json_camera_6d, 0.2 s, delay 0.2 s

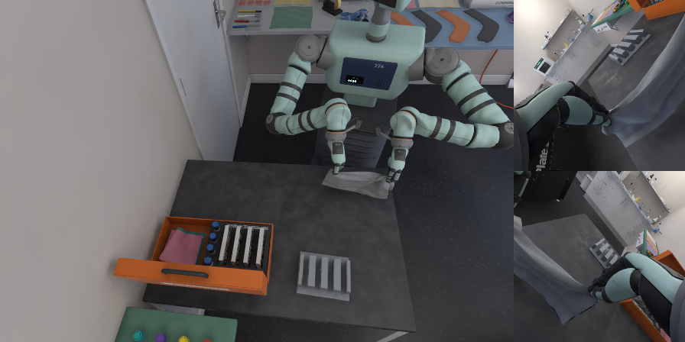R 276 -4 1024, 8 59 81, -5 81 -59, 0, tips 10 35 104, 17 36 103, 4 45 107. L 463 25 1028, 5 68 73, 19 -73 66, 0, tips 13 -33 106, 18 -44 106, 4 -42 106. Base. Camera 1010, -8 -59 -80
{"right": {"position": [0.276, -0.004, 1.024], "rotation": [0.996, -0.005, -0.094, -0.051, 0.809, -0.586], "gripper": 0.000, "thumb": [0.010, 0.035, 0.104], "index": [0.017, 0.036, 0.103], "middle": [0.004, 0.045, 0.107]}, "left": {"position": [0.463, 0.025, 1.028], "rotation": [-0.980, -0.102, 0.168, 0.189, -0.726, 0.662], "gripper": 0.000, "thumb": [0.013, -0.033, 0.106], "index": [0.018, -0.044, 0.106], "middle": [0.004, -0.042, 0.106]}, "base": [0.000, 0.000, 0.000]}

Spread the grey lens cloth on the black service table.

{"right": {"position": [0.276, -0.004, 1.024], "rotation": [0.996, -0.005, -0.094, -0.051, 0.809, -0.586], "gripper": 0.000, "thumb": [0.015, 0.055, 0.095], "index": [0.015, 0.026, 0.098], "middle": [0.004, 0.035, 0.102]}, "left": {"position": [0.465, 0.008, 1.003], "rotation": [-0.981, -0.104, 0.166, 0.182, -0.795, 0.578], "gripper": 0.000, "thumb": [0.016, -0.063, 0.094], "index": [0.016, -0.027, 0.099], "middle": [0.004, -0.034, 0.102]}, "base": [0.000, 0.000, 0.000]}
